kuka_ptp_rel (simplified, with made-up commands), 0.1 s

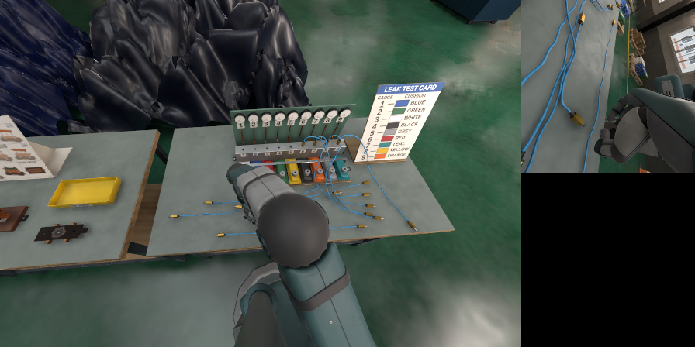R joints -98 48 92 78 137, -6 410 861, -38 -20 -90, 65 -76 -11, 10, tips 18 29 107, 17 65 108, 7 43 74. Torso joints 630. Base. Head 70 60. Camera -36 236 1565, 17 47 -87, 94 -34 0

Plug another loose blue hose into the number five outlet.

GRIP(9.3)
SET_base({forward 7.1, left 0.1, turn_left 1.41})
